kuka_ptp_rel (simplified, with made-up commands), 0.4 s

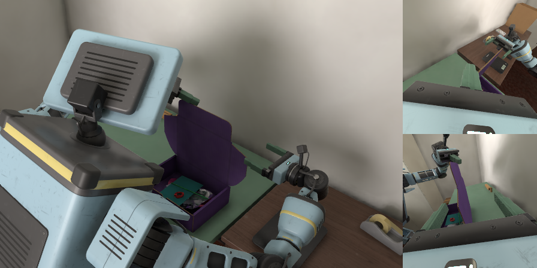R joints 77 36 -23 75 -50 79 -69, 597 -209 250, 6 100 -1, 100 -6 1, 107. L joints 112 41 -61 109 -102 53 15, 579 54 346, 52 -73 -45, -81 -58 0, 0. Torso joints 375. Base. Camera -308 -692 1000, 65 52 -56, 65 -76 5

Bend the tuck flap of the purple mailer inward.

R: PTP_REL {A1 0.12, A2 -0.09, A3 -0.06, A4 -0.24, A5 -0.04, A6 0.07, A7 -0.05}
L: PTP_REL {A1 -5.24, A2 4.73, A3 1.76, A4 10.94, A5 -6.82, A6 -5.06, A7 6.59}
L: GRIP(0.4)
